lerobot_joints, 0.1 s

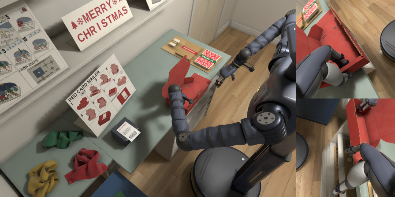R joints -2 97 -44 135 54 -23 6, 288 -297 926, -7 -8 -99, 64 76 -11, 96, tips 16 -12 123, 24 106 124, 6 106 125, -10 40 66, -21 39 60. L joints 57 24 -76 86 78 -69 -44, 483 24 904, 3 20 -98, 16 97 20, 4, tips 14 -32 124, 23 -52 125, 4 -51 125, -10 -42 56, -22 -42 51. Torso joints 799. Base. Camera 268 817 2033, 29 -53 -79, -88 -48 0
{"right_j1.pos": -2.3, "right_j2.pos": 96.6, "right_j3.pos": -44.0, "right_j4.pos": 134.9, "right_j5.pos": 54.4, "right_j6.pos": -23.0, "right_j7.pos": 5.8, "right_grip.pos": 100, "right_thumb_x.pos": 15.7, "right_thumb_y.pos": -12.2, "right_thumb_z.pos": 123.0, "right_index_x.pos": 23.8, "right_index_y.pos": 105.7, "right_index_z.pos": 124.3, "right_middle_x.pos": 6.5, "right_middle_y.pos": 106.1, "right_middle_z.pos": 125.4, "right_ring_x.pos": -9.7, "right_ring_y.pos": 40.5, "right_ring_z.pos": 65.9, "right_little_x.pos": -21.2, "right_little_y.pos": 38.6, "right_little_z.pos": 59.6, "left_j1.pos": 57.4, "left_j2.pos": 23.8, "left_j3.pos": -75.5, "left_j4.pos": 86.1, "left_j5.pos": 77.9, "left_j6.pos": -69.2, "left_j7.pos": -44.0, "left_grip.pos": 4, "left_thumb_x.pos": 14.5, "left_thumb_y.pos": -32.1, "left_thumb_z.pos": 123.7, "left_index_x.pos": 22.5, "left_index_y.pos": -51.5, "left_index_z.pos": 124.6, "left_middle_x.pos": 4.3, "left_middle_y.pos": -51.1, "left_middle_z.pos": 125.5, "left_ring_x.pos": -10.2, "left_ring_y.pos": -42.1, "left_ring_z.pos": 56.4, "left_little_x.pos": -21.7, "left_little_y.pos": -41.5, "left_little_z.pos": 51.5, "t1.pos": 798.8, "forward.pos": 0.0, "left.pos": 0.0, "turn_left.pos": 0.0}

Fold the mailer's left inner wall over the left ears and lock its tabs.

{"right_j1.pos": -2.3, "right_j2.pos": 96.6, "right_j3.pos": -44.0, "right_j4.pos": 134.9, "right_j5.pos": 54.4, "right_j6.pos": -23.0, "right_j7.pos": 5.8, "right_grip.pos": 100, "right_thumb_x.pos": 15.6, "right_thumb_y.pos": -12.3, "right_thumb_z.pos": 123.4, "right_index_x.pos": 23.9, "right_index_y.pos": 105.9, "right_index_z.pos": 124.2, "right_middle_x.pos": 6.4, "right_middle_y.pos": 106.0, "right_middle_z.pos": 125.3, "right_ring_x.pos": -9.8, "right_ring_y.pos": 40.5, "right_ring_z.pos": 65.9, "right_little_x.pos": -20.9, "right_little_y.pos": 38.6, "right_little_z.pos": 59.7, "left_j1.pos": 57.3, "left_j2.pos": 23.4, "left_j3.pos": -76.0, "left_j4.pos": 85.3, "left_j5.pos": 78.0, "left_j6.pos": -69.2, "left_j7.pos": -46.4, "left_grip.pos": 0, "left_thumb_x.pos": 15.5, "left_thumb_y.pos": -58.1, "left_thumb_z.pos": 112.7, "left_index_x.pos": 20.3, "left_index_y.pos": -39.9, "left_index_z.pos": 119.3, "left_middle_x.pos": 4.3, "left_middle_y.pos": -37.1, "left_middle_z.pos": 116.5, "left_ring_x.pos": -10.4, "left_ring_y.pos": -42.3, "left_ring_z.pos": 56.2, "left_little_x.pos": -21.7, "left_little_y.pos": -41.5, "left_little_z.pos": 50.5, "t1.pos": 798.8, "forward.pos": 0.0, "left.pos": 0.0, "turn_left.pos": 0.0}
